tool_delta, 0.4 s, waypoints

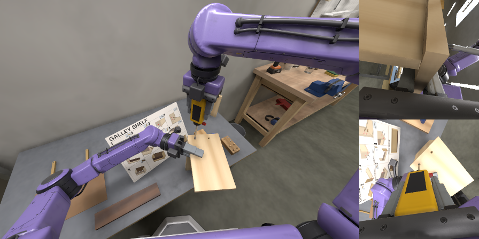R 61 280 291, 1 100 2, 86 0 -51, 46. L 75 445 224, 91 0 -41, 0 -100 0, 19. Base. Camera 761, 0 74 67, 100 0 0

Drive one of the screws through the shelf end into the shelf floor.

R501500508499499501490 L501500500500500499481 B500500500
